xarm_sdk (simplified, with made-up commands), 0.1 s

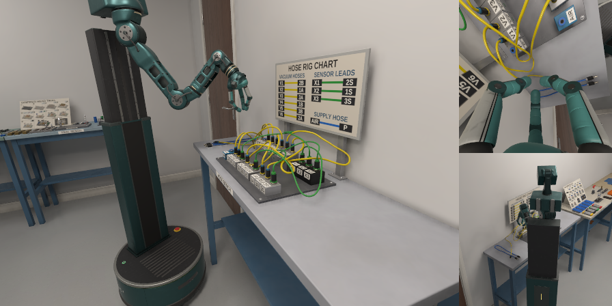R 478 276 1101, 9 18 -98, -100 0 -9, 19, tips 0 -17 153, 15 9 153, -16 9 153. Base. Camera 1156 -603 1230, -63 71 -30, 76 65 -6
arm.set_servo_cartesian([477.9, 275.5, 1101.0, -174.9, 10.3, -89.3])
arm.set_gripper_position(108)
arm.move_thumb(0.0, -17.3, 152.8)
arm.move_index(15.1, 8.7, 152.8)
arm.move_middle(-15.8, 9.1, 152.8)
base.move(0.0, 0.0, 0.0)

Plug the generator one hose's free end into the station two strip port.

arm.set_servo_cartesian([428.6, 287.4, 1089.1, -176.4, 10.1, -95.1])
arm.set_gripper_position(109)
arm.move_thumb(0.0, -17.7, 152.8)
arm.move_index(15.2, 9.1, 152.9)
arm.move_middle(-16.1, 9.5, 153.1)
